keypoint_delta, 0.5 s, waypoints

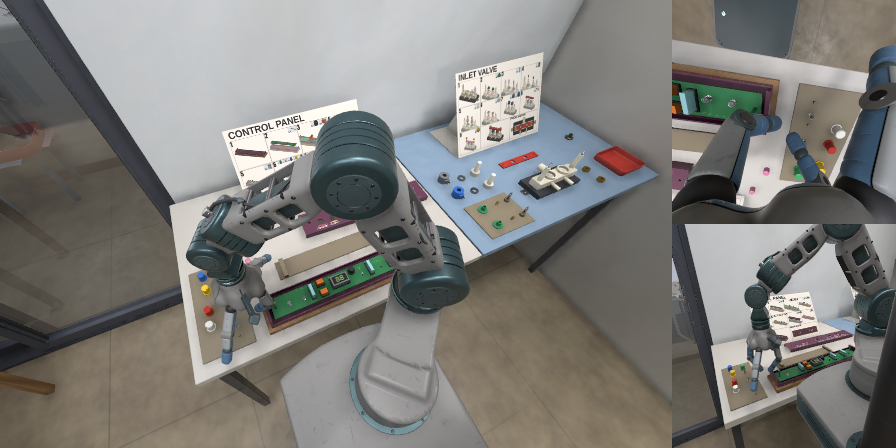R -203 671 273, 0 100 0, -98 0 20, 16, tips 0 -17 158, 123 0 138, 0 17 158, -124 0 138. Base. Head -23 52. Camera 759, 0 79 61, 100 0 0

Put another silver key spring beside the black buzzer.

R453516485495500507502499492t500500500i500500500m500499500r499500500 B500500500 E501500
